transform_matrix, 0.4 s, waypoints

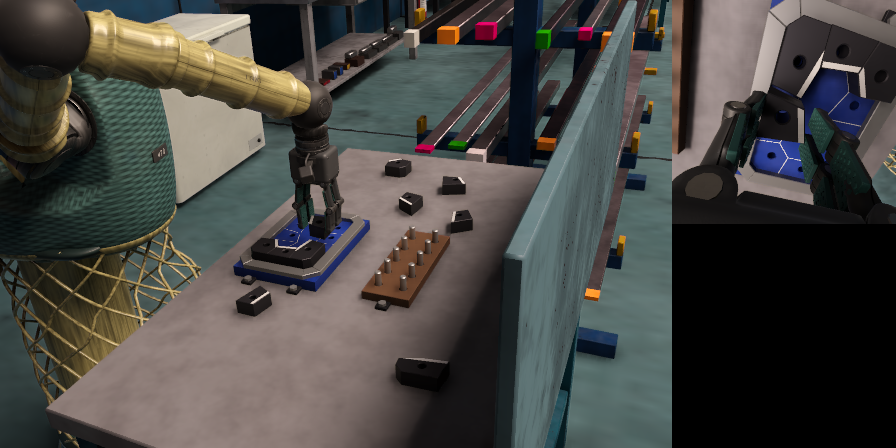R 623 -139 87, 0 0 -100, -99 15 0, 47. Base. Camera 1035 -1237 687, -29 84 -47, 95 29 -8
matrix: -0.154 -0.988 -0.001 0.623 -0.988 0.154 0.001 -0.139 -0.001 0.001 -1.000 0.087; gripper: 0.047
base: 0.000 0.000 0.000

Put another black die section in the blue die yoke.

matrix: -0.155 -0.988 -0.001 0.624 -0.988 0.155 -0.001 -0.138 0.002 0.000 -1.000 0.086; gripper: 0.035
